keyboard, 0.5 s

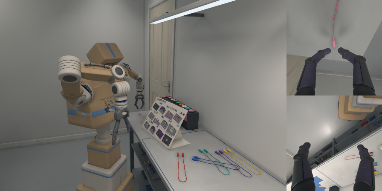R -106 429 874, 0 100 0, 39 0 92, 126, tips 0 -74 146, 0 74 147. L -41 624 1904, -1 100 1, -88 0 -48, 18, tips 0 18 146, 0 -17 147. Base. Camera 699, 0 25 97, 100 0 0

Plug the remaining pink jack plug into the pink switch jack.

L> f11 x1
